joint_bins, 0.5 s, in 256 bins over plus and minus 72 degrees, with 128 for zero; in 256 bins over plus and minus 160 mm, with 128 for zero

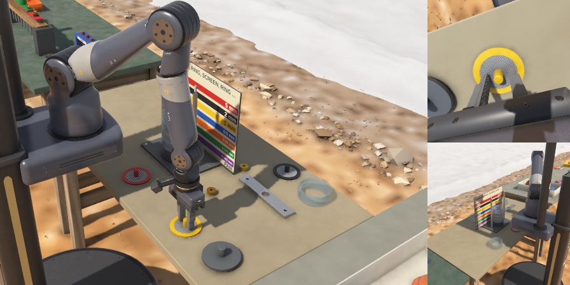R joints 62 64 104 1 12 -63, 232 -315 24, 1 0 -100, -1 100 0, 34. Torso joints 581. Base. Camera -381 -1228 975, 51 67 -53, 81 -58 5

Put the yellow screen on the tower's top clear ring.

128 129 128 128 128 128 18 128 128 128 128
